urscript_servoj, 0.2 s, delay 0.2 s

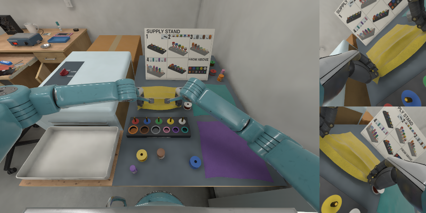R joints 52 21 -55 98 19 -86 54, 551 -96 46, 1 0 -100, 100 0 1, 0, tips 16 46 122, 23 54 125, 4 53 124. L joints 81 30 -94 99 37 -71 80, 551 100 45, 0 0 -100, -100 0 0, 0, tips 18 -44 122, 23 -55 126, 4 -49 123. Torso joints 310. Base. Head 0 50. Camera 144 0 521, 64 0 -77, 0 -100 0
servoj([0.9125, 0.3723, -0.9580, 1.7162, 0.3247, -1.4929, 0.9398]) # right
rq_move(255) # right
set_thumb([0.016, 0.046, 0.122]) # right
set_index([0.023, 0.054, 0.125]) # right
set_middle([0.004, 0.053, 0.124]) # right
servoj([1.4168, 0.5172, -1.6347, 1.7218, 0.6502, -1.2404, 1.3969]) # left
rq_move(255) # left
set_thumb([0.018, -0.044, 0.122]) # left
set_index([0.023, -0.055, 0.126]) # left
set_middle([0.004, -0.049, 0.123]) # left
set_torso([0.310])
set_base([0.000, 0.000, 0.0000])
set_head([0.0016, 0.8795])

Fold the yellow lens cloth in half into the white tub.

servoj([0.9877, 0.3568, -0.9128, 1.7404, 0.3768, -1.5822, 0.9074]) # right
set_thumb([0.018, 0.063, 0.114]) # right
set_index([0.020, 0.039, 0.118]) # right
set_middle([0.004, 0.047, 0.121]) # right
servoj([1.4843, 0.5271, -1.5790, 1.7477, 0.7270, -1.2976, 1.3460]) # left
set_thumb([0.018, -0.062, 0.114]) # left
set_index([0.020, -0.038, 0.117]) # left
set_middle([0.005, -0.045, 0.121]) # left
set_head([-0.0002, 0.8795])
